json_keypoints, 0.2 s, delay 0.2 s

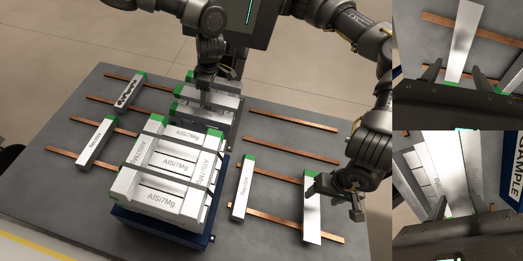R 378 0 185, 0 0 -100, 100 -1 0, 54. L 616 446 105, 0 0 -100, 2 -100 0, 70. Base. Camera 936 121 788, -54 -15 -83, -29 96 2
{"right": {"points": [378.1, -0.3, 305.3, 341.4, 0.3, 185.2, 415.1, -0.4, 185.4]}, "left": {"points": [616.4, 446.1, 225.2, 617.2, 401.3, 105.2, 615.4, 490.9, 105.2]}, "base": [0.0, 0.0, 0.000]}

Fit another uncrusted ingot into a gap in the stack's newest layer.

{"right": {"points": [377.9, -2.8, 282.5, 346.3, -2.4, 162.4, 410.0, -2.5, 162.6]}, "left": {"points": [615.8, 445.8, 191.2, 616.2, 400.9, 71.2, 615.2, 490.6, 71.2]}}
